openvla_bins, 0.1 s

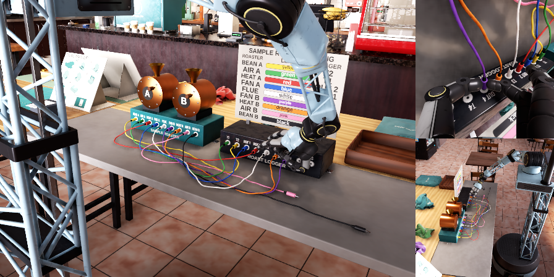R 274 78 1297, -22 49 84, -69 -69 22, 6, tips 0 -17 159, 30 94 176, 0 13 161, -30 94 176. Base. Camera 586, 3 -93 -36

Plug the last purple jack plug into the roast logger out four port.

128 128 127 128 128 128 0 128 125 130 128 128 128 128 132 132 128 128 128 128 128 128
